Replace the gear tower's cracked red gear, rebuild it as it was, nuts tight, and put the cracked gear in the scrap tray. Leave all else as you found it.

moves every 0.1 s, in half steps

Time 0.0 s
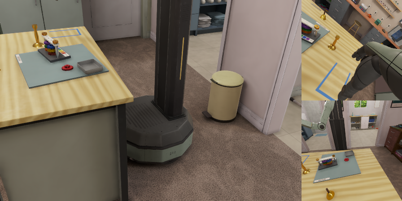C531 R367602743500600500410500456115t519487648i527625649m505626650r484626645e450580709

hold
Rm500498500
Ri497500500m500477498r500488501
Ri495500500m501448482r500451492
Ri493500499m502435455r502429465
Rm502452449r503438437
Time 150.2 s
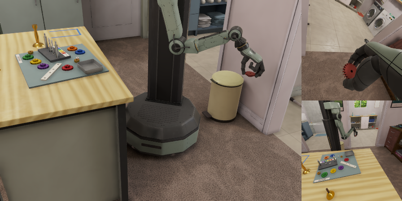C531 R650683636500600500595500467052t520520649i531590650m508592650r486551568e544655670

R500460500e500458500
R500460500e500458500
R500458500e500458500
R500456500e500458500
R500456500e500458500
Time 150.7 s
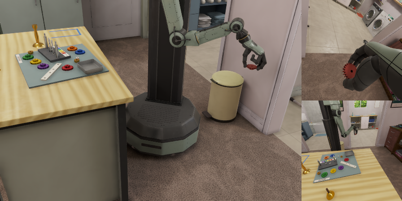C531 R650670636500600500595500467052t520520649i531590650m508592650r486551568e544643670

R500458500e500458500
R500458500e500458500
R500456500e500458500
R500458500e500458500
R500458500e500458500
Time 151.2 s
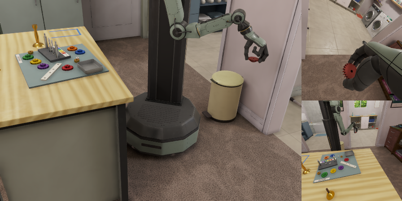C531 R650659636500600500595500467052t520520649i531590650m508592650r486551568e545631670

R500458500e500458500
R500458500e500458500
R500458500e500460500
R500460500e500460500
R500460500e500460500
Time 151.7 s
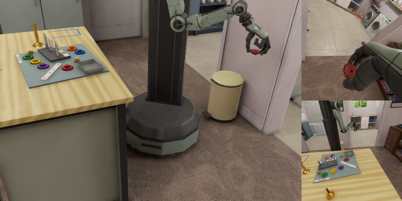C531 R650647636500600500595500467052t520520649i531590650m508592650r486551568e545620670

R500460500e500460500
R500460500e498460500
R500458500e500460500
R498460500e498460500
R500458500e498460500
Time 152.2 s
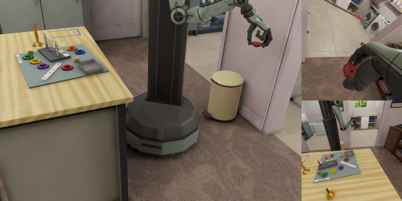C531 R650636636500600500595500467052t520520649i531590650m508592650r486551568e545608670

R500460500e500460500
R500460500e500460500
R500460500e500460500
R500464500e498460500
R500472500e496460501
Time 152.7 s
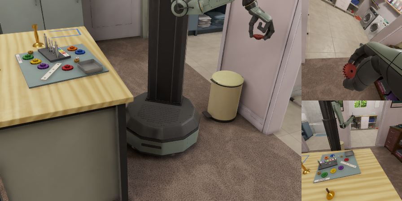C531 R650625636500600500595500467052t520520649i531590650m508592650r486551568e544597670

R498480500e496470501
R498488500e498486500
R500494500
hold
hold
hold
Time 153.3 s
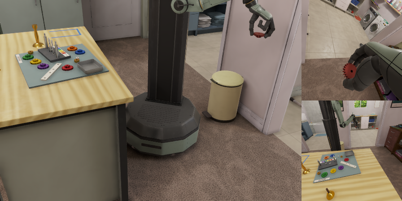C531 R650623636500600500595500467052t520520649i531590650m508592650r486551568e544593671

B500500498
B502500492
B504500484
B505500476
R497500497 B506500468
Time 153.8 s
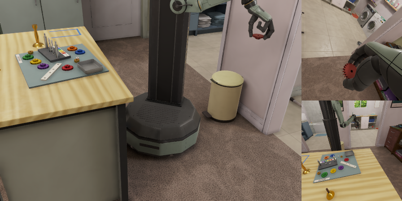C531 R646623628500600500593500462052t520520649i531590650m508592650r486551568e542593668

B508500461
B509500455
R500498498 B510500450
B511499445
B512499441
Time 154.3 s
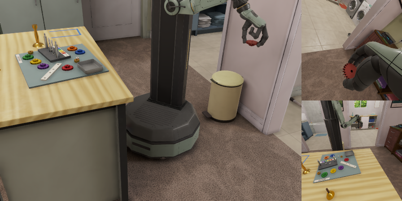C531 R628623600500600500584500445052t520520649i531590650m508592650r486551568e535593661

B513499439
R498498500 B514499436
B514499434
R498500500500502500500 B513499434
B513499435
